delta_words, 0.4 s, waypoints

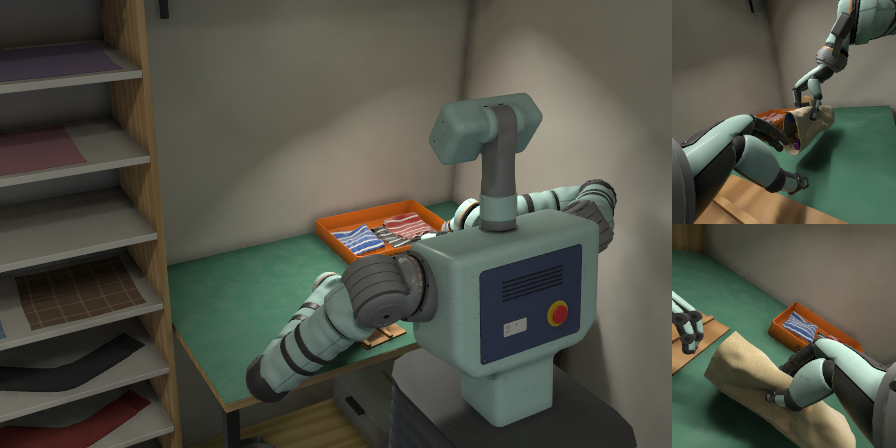R 235 926 1653, -26 96 -13, -48 -1 88, 8, tips 12 23 105, 17 44 106, 2 43 105. L 143 944 1551, 66 71 25, -5 37 -93, 45, tips 13 -11 105, 18 -68 106, 3 -68 105. Base. Camera 1013, 1 44 90, 100 -2 0

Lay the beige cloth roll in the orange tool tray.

R left 9 up 5 away 19 tipaway 0 close 8t503525491i499484493m501493496 L right 0 close 1t499500500i500500500m500500500 B500500500
